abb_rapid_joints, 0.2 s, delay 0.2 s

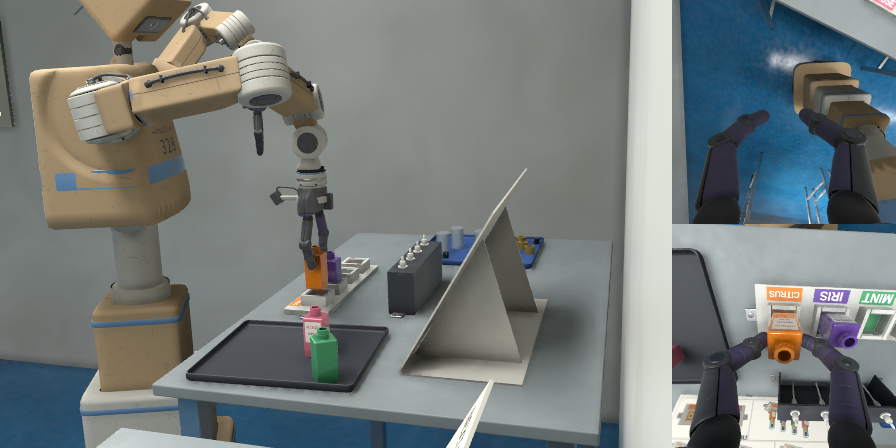R joints 103 16 -112 98 -70 9 104, 385 -157 952, 0 0 -100, 39 92 0, 30, tips 0 -24 146, 0 23 146. L joints 153 52 -127 136 -77 36 -104, 269 334 1122, 0 0 -100, 0 -100 0, 34, tips 0 26 146, 0 -25 147. Torso joints 557. Base. Camera 359 -1686 1357, 4 98 -21, 100 -6 -5
T_ROB_R: MoveAbsJ [103.0,15.8,-112.0,98.1,-70.0,9.2,104.4], vmax, fine, tool0;
T_ROB_R: g_MoveTo 30.4;
T_ROB_R: Set_thumb [0.0,-23.5,145.7];
T_ROB_R: Set_index [0.0,23.5,146.1];
T_ROB_L: MoveAbsJ [153.4,52.1,-126.9,135.6,-76.5,35.7,-104.4], vmax, fine, tool0;
T_ROB_L: g_MoveTo 34.4;
T_ROB_L: Set_thumb [0.0,25.9,145.9];
T_ROB_L: Set_index [0.0,-25.1,146.7];
Set_torso [556.6];
Set_base [0.0,0.0,0.0];

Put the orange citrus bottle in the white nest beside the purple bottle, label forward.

T_ROB_R: MoveAbsJ [102.6,16.1,-112.2,98.0,-69.9,8.9,104.1], vmax, fine, tool0;
T_ROB_R: g_MoveTo 15.4;
T_ROB_R: Set_thumb [0.0,-10.8,141.3];
T_ROB_R: Set_index [0.0,4.8,139.8];
T_ROB_L: g_MoveTo 34.6;
T_ROB_L: Set_thumb [0.0,25.6,146.4];
T_ROB_L: Set_index [0.0,-25.4,146.8];
